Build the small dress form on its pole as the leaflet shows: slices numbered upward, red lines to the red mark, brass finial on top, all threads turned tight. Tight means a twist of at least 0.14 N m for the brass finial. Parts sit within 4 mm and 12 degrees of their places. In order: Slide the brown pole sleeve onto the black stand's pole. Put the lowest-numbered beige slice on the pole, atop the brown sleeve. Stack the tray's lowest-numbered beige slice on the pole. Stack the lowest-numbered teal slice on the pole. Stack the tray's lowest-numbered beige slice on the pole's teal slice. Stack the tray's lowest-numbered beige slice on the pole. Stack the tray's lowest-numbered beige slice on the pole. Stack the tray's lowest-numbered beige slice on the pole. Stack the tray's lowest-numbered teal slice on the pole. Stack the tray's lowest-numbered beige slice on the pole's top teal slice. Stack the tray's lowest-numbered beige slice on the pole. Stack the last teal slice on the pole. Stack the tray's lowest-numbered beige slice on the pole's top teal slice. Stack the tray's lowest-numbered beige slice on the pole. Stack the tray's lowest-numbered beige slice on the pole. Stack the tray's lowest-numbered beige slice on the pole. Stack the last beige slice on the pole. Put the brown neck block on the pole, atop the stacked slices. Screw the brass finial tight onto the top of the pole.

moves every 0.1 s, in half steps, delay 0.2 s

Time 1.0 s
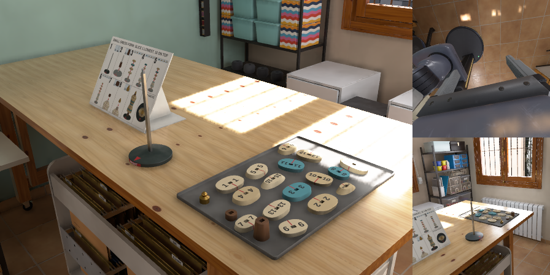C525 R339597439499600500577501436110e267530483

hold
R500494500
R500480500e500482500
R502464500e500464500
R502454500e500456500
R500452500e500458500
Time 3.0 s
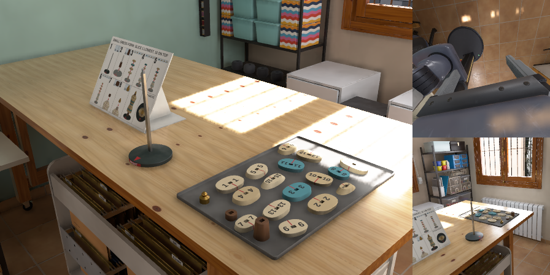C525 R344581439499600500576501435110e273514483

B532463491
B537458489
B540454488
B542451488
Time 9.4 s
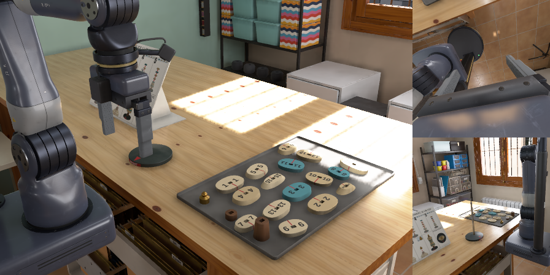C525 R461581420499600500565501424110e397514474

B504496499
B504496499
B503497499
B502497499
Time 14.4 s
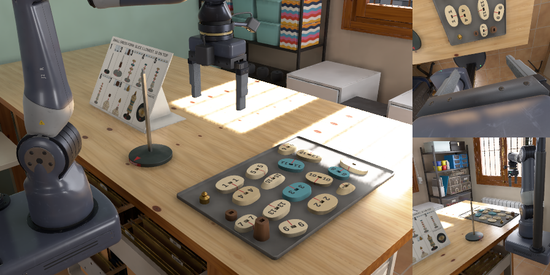C525 R507579470500600499575500434110e421514468

R583496595502490498500
R569498580502492500500
R554498562502494500500
R539498543
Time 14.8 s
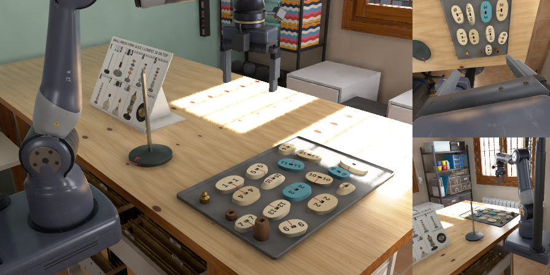C525 R522578487500600500579500439110e439519473

R525498529502498498500
R513498516
R506498506
hold
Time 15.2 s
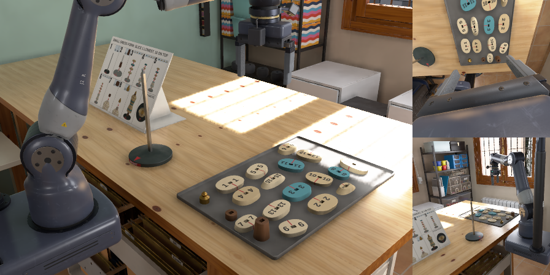C525 R528578495500600500580500441110e446522476

R500498500
hold
hold
R498500498
hold
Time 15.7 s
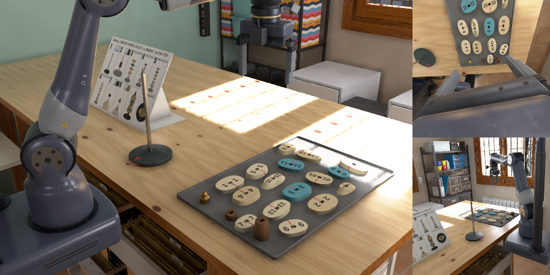C525 R529578495500600501580500441110e446522476

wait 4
R498498498
hold
hold
R498498500
hold
R498502498
R496518488
R497536478500500500460
R497554466502500500460
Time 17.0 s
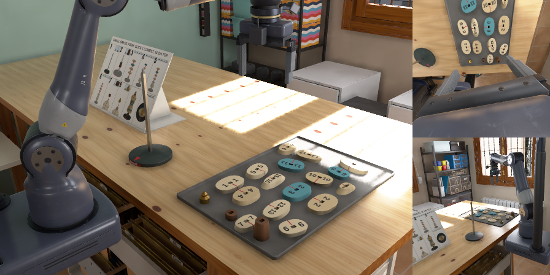C525 R529579495500600501581500441110e445522476

R495570456504500498460
R494584444512502490460
R494592438521504483461
R494594432527504477500
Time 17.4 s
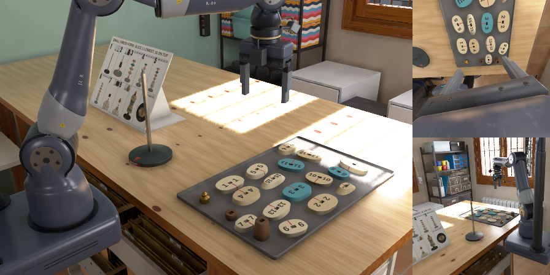C525 R528592486501600503580501441083e443521472

R496592434531502475500
R494594436533504475500
R494596438533504473500
R496596440531504473500
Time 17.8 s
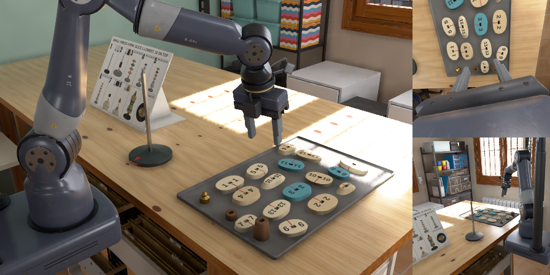C525 R527613472518595525579501439049e441520463

R496594444527504475500
R496584454521502481500
R495564468514502486500
R497548482510500490500
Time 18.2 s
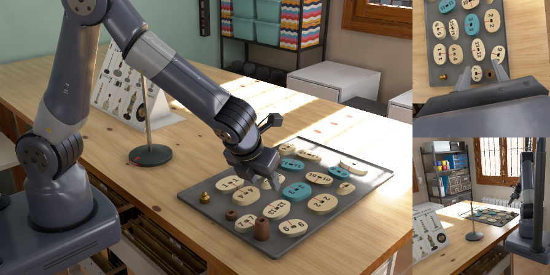C525 R525634460536582544577501436049e450526452

R498532492504500494500
R498518498502500496500
R498508500
hold
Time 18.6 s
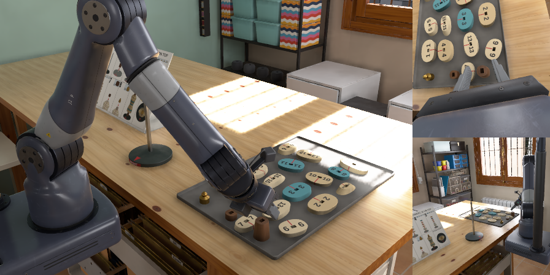C525 R525644456541577549577500436049e456530446

hold
hold
hold
R500500500
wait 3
R496516502500500502500
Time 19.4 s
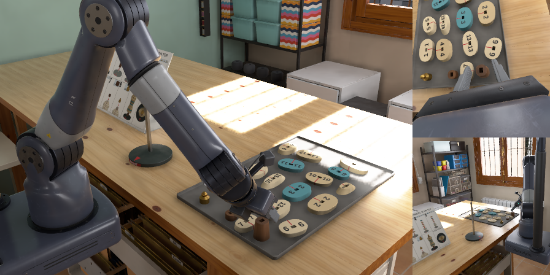C525 R525645456541576550577500436049e456530446

R492532504
R494538504
R496534502
R498526500
R498516500500500500478
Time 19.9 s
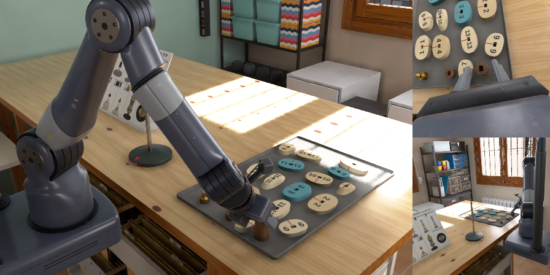C525 R524651456540577550577501436049e460534444

hold
hold
hold
hold
